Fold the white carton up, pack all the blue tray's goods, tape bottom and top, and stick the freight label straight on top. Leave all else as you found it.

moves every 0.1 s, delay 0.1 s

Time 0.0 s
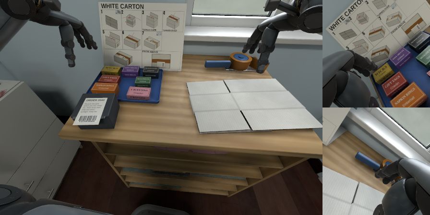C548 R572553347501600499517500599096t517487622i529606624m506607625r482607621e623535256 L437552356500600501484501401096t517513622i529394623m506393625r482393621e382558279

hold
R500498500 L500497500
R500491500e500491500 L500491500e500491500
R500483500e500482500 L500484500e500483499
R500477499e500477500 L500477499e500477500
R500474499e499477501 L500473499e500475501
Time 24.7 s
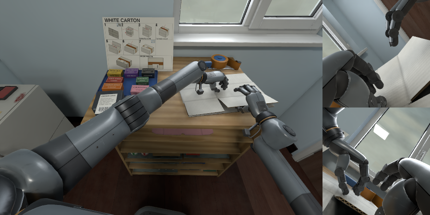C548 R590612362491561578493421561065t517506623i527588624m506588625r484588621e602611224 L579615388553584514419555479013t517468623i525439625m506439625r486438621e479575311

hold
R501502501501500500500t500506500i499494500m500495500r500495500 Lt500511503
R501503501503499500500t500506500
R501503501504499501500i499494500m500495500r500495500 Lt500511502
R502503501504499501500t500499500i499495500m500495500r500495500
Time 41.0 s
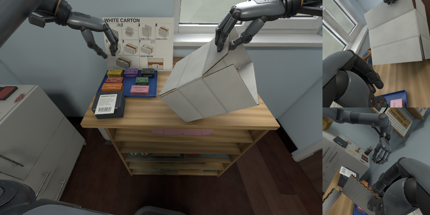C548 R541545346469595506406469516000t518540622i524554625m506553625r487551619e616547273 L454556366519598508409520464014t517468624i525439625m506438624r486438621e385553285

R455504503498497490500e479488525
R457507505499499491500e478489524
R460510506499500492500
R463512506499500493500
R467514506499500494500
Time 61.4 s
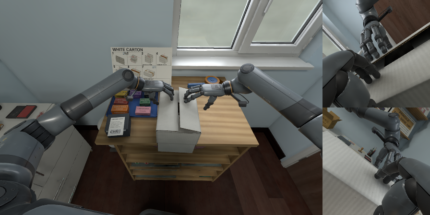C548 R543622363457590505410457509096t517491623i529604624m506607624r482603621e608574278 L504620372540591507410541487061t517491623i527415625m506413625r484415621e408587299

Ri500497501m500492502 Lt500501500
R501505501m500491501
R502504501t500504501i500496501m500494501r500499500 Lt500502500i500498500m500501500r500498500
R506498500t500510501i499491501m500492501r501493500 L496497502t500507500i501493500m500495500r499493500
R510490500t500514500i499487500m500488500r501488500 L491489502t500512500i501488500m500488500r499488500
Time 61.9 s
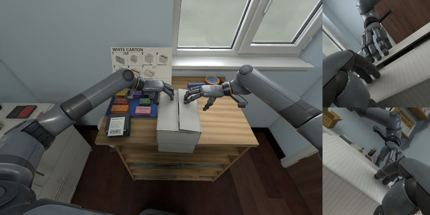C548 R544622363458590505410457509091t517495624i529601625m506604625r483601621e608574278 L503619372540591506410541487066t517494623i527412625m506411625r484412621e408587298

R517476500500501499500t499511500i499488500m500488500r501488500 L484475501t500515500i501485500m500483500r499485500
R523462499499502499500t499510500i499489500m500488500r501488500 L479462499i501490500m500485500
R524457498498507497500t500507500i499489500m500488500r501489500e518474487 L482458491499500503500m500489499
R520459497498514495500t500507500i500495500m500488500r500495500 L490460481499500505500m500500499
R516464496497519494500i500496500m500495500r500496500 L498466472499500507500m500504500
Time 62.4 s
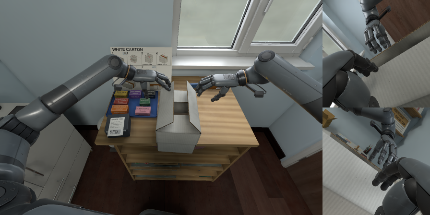C548 R555604362462592508410462521056t517511624i527582625m506584625r484583621e616564271 L495601367537593506408537486096t517509623i529398625m506392624r482398621e399578296

R513468496496523493500t500499500i500499500r500498500 L503471467498500509500m500505500e486475497
R512470497495526493500t500504500i500496500m500499500 L506473466498500509500e489474499
R511471497495526493500t500499500i500499500 L506473466498500509500
R509472497496524493500t500504500i500498500 L506475466498501509500
R508472498497523493500t501511498i500494499m500496499 L506476468499501508500
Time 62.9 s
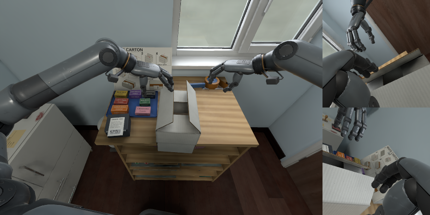C548 R562587361481597514425477562051t517513624i527580625m506582625r484581621e624546259 L497586349520598503403521485095t517509623i529398625m506397624r482397621e394565295

R507479498497519495500t500501500i500499500m500499500 L504482475499500506500
R505487499498512497500t500497500i500501500m500499500 L502488484499500504500
R503494500499506498500 L502494493
Ri500502500
R500500501
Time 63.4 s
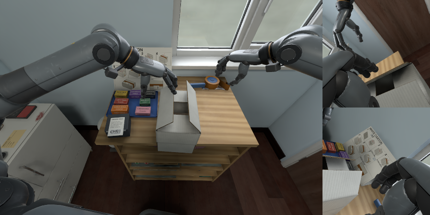C548 R565581361490598514438483577049t517514623i526579625m506580624r484581621e624541256 L498580341514599503402514485095t517509623i529398625m506397624r482397621e393561296

hold
L500500499500500501500
hold
Rt500505500i500496500m500496500r500495500 L500500500500500500500t500494500i500504500m500505500r500505500
R500502500500499501500t500510500i499490500m500490500r501490500 L499501502500501499500t500488500i499509500m500511500r501511500
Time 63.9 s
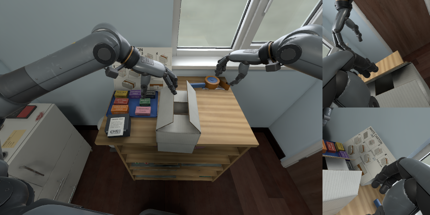C548 R565581361490598514438483577049t517514624i526579625m506579624r484580621e624541256 L498580341513599502402513485092t517507623i529399625m506398624r482398621e394561296

R499503499500496502500t500512500i499488500m500488500r501488500 L497502503500501498500t500487500i499511499m500513500r501513500
R499505498501494502500t500511500i499488500m500488500r501488500 L495504505500501497500t500489500i499510499m500512500r501512500
R499506497502492503500t500510500i500495500m500493500r500494500 L493506506500502496500t500488500i499511500m500512500r501512500
R499506497502491504500t500503500i499495500m500495500r501494500 L493507507500503496500t500486500i499513500m500512500r501512500
R500506497502491504500t500503500i500496500m500496500e500502501 L493507508500502496500t500487500i499513500m500512500r501512500
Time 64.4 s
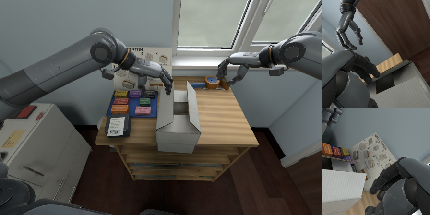C548 R564583360483597515430478568019t517529624i525565625m506564625r486565621e625543256 L496583344519598502403519488053t517487624i527418625m506418624r484419621e392563294

R500507497502491503500i500498500m500499500e500503501 L493507507500502496500t500490500i499512500m500512500r501512500
R500507498502491503500t501509498i500495499m500497499 L493507508500502495500t500491500i499512500m500512500r501512500
R498508497502491504500t500502500i500499500m500499500 L493507507500503495500t500491500i499512500m500512500r501512500
R499507497502491504500t500505499i500496499m500498500 L493507507500503496500t500491500i500505500m500505500r500505500
R499507497501491503500t499497501i500501501m500500501 L493507507501502496500t500497500i500505500m500505500r500505500
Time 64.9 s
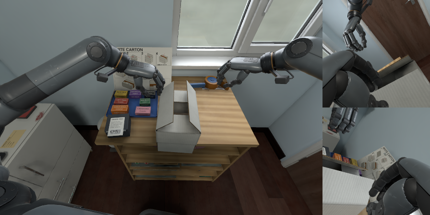C548 R563587358474595515421470554011t517534623i525561624m506561624r486562621e625547256 L492587348527596501404527493021t517472624i525435625m506435625r486436621e391567291

R500507497501491503500i500501500 L492507508500502496500t500497500m500503500
R499507498502491504500m500501500 L493507508500503496500m500501500r500502500
R499507498502491504500t500499500 L493507508500503496500t500490497i500505498m500502499
R499507497502491503500 L493507507500502496500t500499500i500501500m500501500
R500507497502491503500 L493507507500502496500t500495498i500503499m500502499
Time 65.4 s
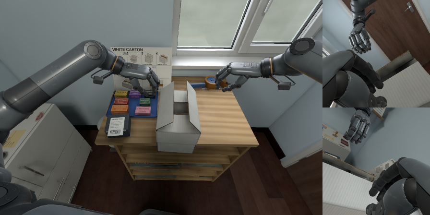C548 R562591357466593513416464539013t517532624i525561624m506562625r486562621e624553258 L488590352535594500406535498010t517465622i525440624m506438624r486438621e391572290

R500507497501491504500 L493507507500502495500t501492498i500505499m500503499
R499507498501491504500 L493507508500503495500t500502501i500499501m500500501
R498507498502491503500 L492507508500503496500i500497501m500499501e502505500
R499507498502491503500 L493507508500502496500
R499508497502491503500 L493507507500502496500
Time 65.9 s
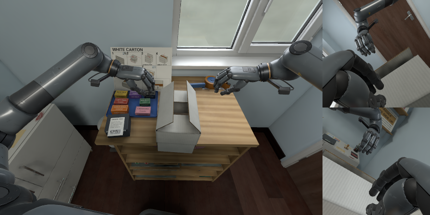C548 R562595355458590509413457523013t517532623i525562624m506562625r486562621e622559262 L485594356543590498410543502012t517467624i525439625m506439625r486438621e393576289

R499508497502491503500 L493508506501503496500i500499500
R499509497502491503500 L493509507501502496500
R498515498501492504500e493510510 L495514507500502496500
R497525499501494504500e493513508 L498524505499502496500
R496535500501496504500e492518507 L501536503500501495500
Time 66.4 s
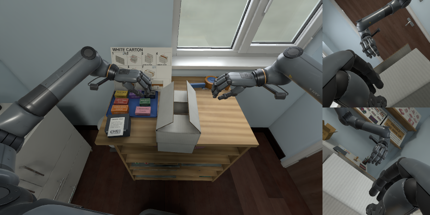C548 R560605354450586505414450507013t517532623i525562624m506562625r486562621e619565267 L482604360551586496414551506013t517468624i525438625m506438625r486438621e396582289

R494547501500498505500e489525507 L505547501500500495500
R492551501500499505500e487527507 L507551500500500496500
R491547501501500503500e487524506 L509547499500500497500
R490536501501500502500e489518505 L511535499500500497500
R489522501 L512521499
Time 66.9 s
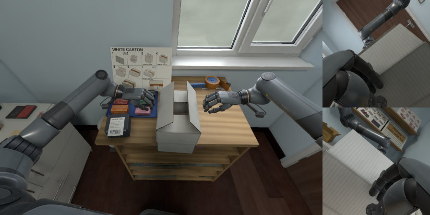C548 R555626354444583504418444506013t517532623i525562624m506562625r486562621e612578270 L487626360556582496418557506013t517468624i525438625m506438625r486438621e402593287

R488510501500500501500 L512511499
R489503501 L512503500500500500500
R491501503500501500500 L511500502
R496499507500502500500 L508499509500502500500
R499500511500502500500 L508500515500503500500m500494502
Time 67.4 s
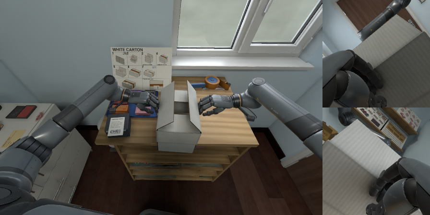C548 R552629356443582505418443507011t517532623i525562624m506557623r486562621e610580272 L492628362557582495418557507011t517468624i525438625m506444623r486438621e407595291

R501501513500502500500m500507502 L508501518500503500500m500493503
R502501513500502500500m500508503 L507501518500503500500m500492503
R503501511500502499500m500509503 L505501516m500490503
R505500507500502499500m500509503 L501500512500502501500m500490503
R509499503m500509503 L494500507m500490503
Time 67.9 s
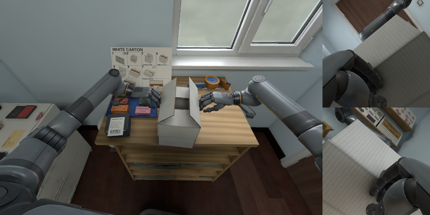C548 R554629361443582508419443510012t517532623i525562624m506560624r486562621e607580275 L493628370557582493419558510013t517468624i525438625m506440624r486438621e415594298

R512499500m500508503 L489499503
R510499498m500502501 L489499501m500498501
R508497498t500495500i500505500m500501499r500505500 L491496501t500504500i500496500m500499499r500495500e495494501
R508490499t500489500i501511500m500506498r499510500 L491490501t500510500i501490500m500495499r499490500
R511480499t500484500i501515500m500512498r499510500e508488497 L489481502t500515500i501485500m500489499r499490500
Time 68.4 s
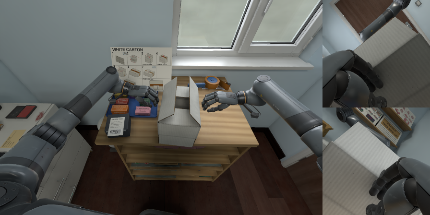C548 R559627361444582508418443510023t517528623i525566624m506568625r486567621e608579274 L488626371557582493419557511022t517472624i525434625m506432625r486434621e413591299

R517467497t500486500i501514500m500512499r499514500e513482493 L483469502t500518500i502483500m500485499r499485500
R520459496499503499500m500508500e518478488 L482459500500499502500t500518500i502483500m500484500r499486501
R516459497497508496500 L490458494500498505500t500518500i502483500m500483500r499484501
R509462500496514494500 L501461489500498508500t500518500i502483500m500482500r498483500
R503466502495519492500 L511466485500497510500t500515499i501485500m500485499r499484499
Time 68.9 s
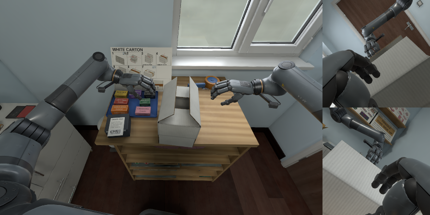C548 R568608361450586512417448522050t517514623i527580624m506580624r484580621e618567267 L482607370551586494414551509076t517500624i528407625m506407625r484410622e404584297

R499470503493522491500 L517470482501496512500r499487499
R497471504493523490500 L520471480501495512500t500504499m500496500
R497471504494523490500 L520471480501495512500
R496471504494523490500 L519471481500496512500
R496472504494523491500 L519472482500496512500e499474509
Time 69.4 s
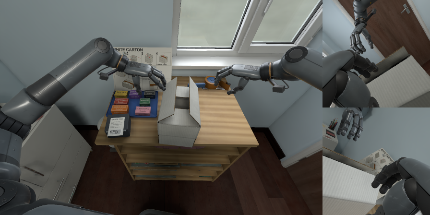C548 R567592363473595517428469561050t517514623i527580624m506580624r484580621e624549257 L492591360530595499405530501095t517509623i529398625m506397625r482398621e399572298

R497473504494522491500 L519473483501496512500
R498477504495519492500 L516477485501496510500
R498484503497513494500 L511484489500497507500
R499490502498508497500 L506490494500499504500
L503496498
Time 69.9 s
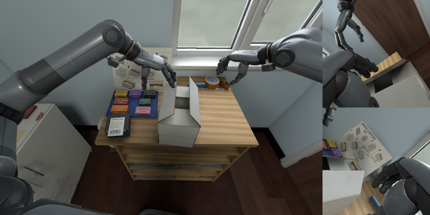C548 R567582365490598515446482582050t517514623i527580624m506580624r484580621e624539257 L498581353514599501401514496095t517509623i529398625m506397625r482398621e400563302

R500500501500501499500 L501500500500500500500
hold
hold
hold
hold
L499499498
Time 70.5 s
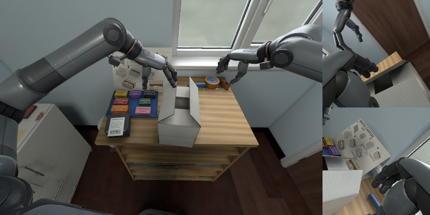C548 R567582365491598515447483583050t517514623i527580624m506580624r484580621e624539257 L499581353514599501401514496095t517509623i529398625m506397625r482398621e400563302

hold
L500499499
hold
hold
hold
B505500503
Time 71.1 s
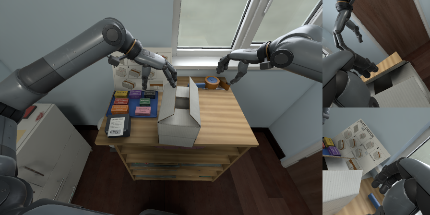C548 R567582365491598515447483583050t517514623i527580624m506580624r484580621e624539257 L498581352514599501401514496095t517509623i529398625m506397625r482398621e400563302

B517500507
B530500514
R500503506 B542501521
R499504508 L500504508 B550502527
B555502527
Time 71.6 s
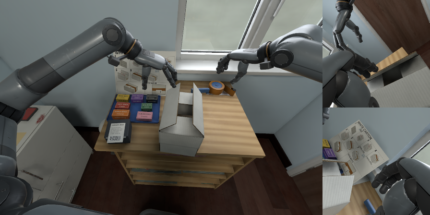C548 R567582365491598515447482583050t517514623i527580624m506580624r484580621e623539258 L498581352513599501401514496095t517509623i529398625m506397625r482398621e400563302

B557502525
B555502524
B549501521
B539501516
R501499497 B528501511
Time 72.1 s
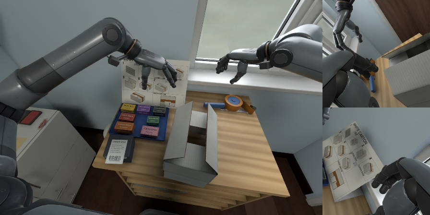C548 R567582365491599515447483583050t517514623i527580624m506580624r484580621e623539256 L498581352514599500401514496095t517509623i529398625m506397625r482398621e400563301

B515501507
hold
hold
hold
hold
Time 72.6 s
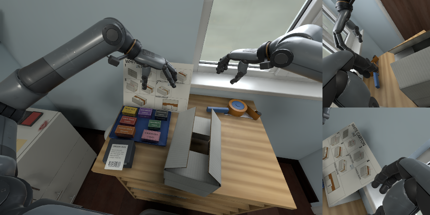C548 R567581365491598516447482583050t517514623i527580624m506580624r484580621e624539258 L498580352514599501401514496095t517509623i529398625m506397625r482398621e400563303

hold
hold
hold
hold
hold
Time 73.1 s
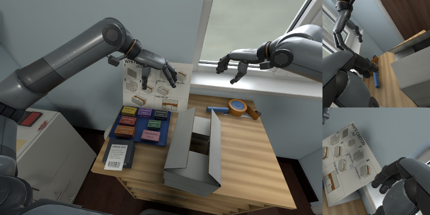C548 R567582365491598515447482583050t517514623i527580624m506580624r484580621e624539257 L498581352514599501401514496095t517509623i529398625m506397625r482398621e400563302

R501500500t500502500r500499500 B500500500
R507504503499504500500t500504500i500499500m500499500r500498500
R514507506497509500500t501508500i500497500m500498500
R526512510495515499500t500501500i500499500m500499500
R537517514494521499500t500498500i500499500m500499500
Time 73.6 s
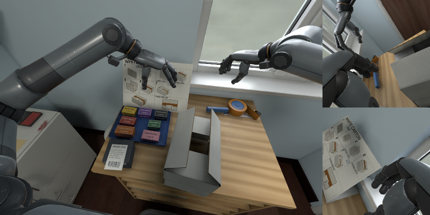C548 R573585368494599512458486590043t517519624i526578624m506579624r485579621e624540258 L498581352514599501401514496095t517509623i529398625m506397625r482398621e400563302

R544521516494525499500
R545522517493526498500
R540526517493524498500
R532529516495520499500
R520535513497514499500
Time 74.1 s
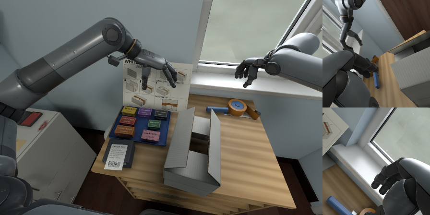C548 R595598376499600502500498600046t517516623i526578624m506578624r485579621e621545263 L498581352514599501401514496095t517509623i529398625m506397625r482398621e400563302

R509540512498508499500e494514513
R501546510
R495547510
R493548510
R493548510
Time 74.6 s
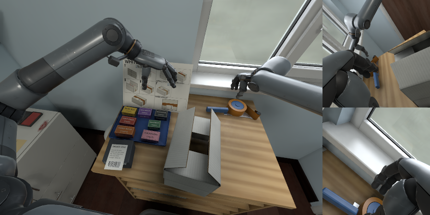C548 R596622382500600499507501600046t517516623i526578624m506578624r485579621e617555271 L498581352514599501401514496095t517509623i529398625m506397625r482398621e400563302

R493547510501501500500
R494543509e487521513
R495532506
R497520504
R498510501
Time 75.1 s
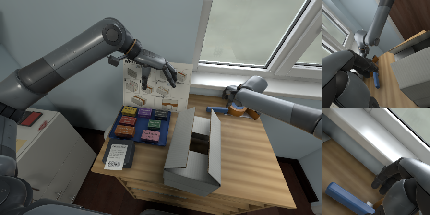C548 R593641386500600500508500600046t517516623i526578624m506578624r485579621e611565277 L498581352514599501401514496095t517509623i529398625m506397625r482398621e400563302

hold
hold
hold
R500504501
R500510502
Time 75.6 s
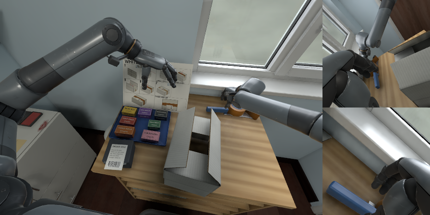C548 R593643386500600500508500600046t517516623i526578624m506578624r485579621e611566277 L498581352514599501401514496095t517509623i529398625m506397625r482398621e400563302

R500520504
R500527505
R500529506
R500527506
R500522504
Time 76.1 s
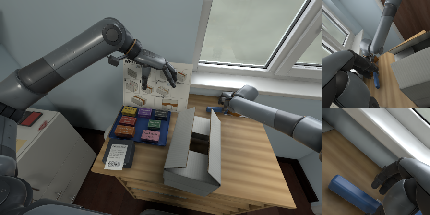C548 R593656389500600500508500600046t517516623i526578624m506578624r485579621e604574281 L498581352514599501401514496095t517509623i529398625m506397625r482398621e400563302

R501517503
R501511503
R500507501
R500503501
hold
